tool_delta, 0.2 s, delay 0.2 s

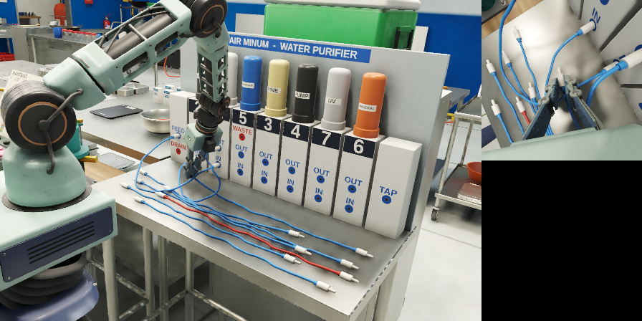R -134 512 1216, -26 90 34, 79 0 62, 13. Base. Camera 563, 2 36 93, 100 -5 0

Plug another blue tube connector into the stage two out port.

R525500467485500532487 B500500500
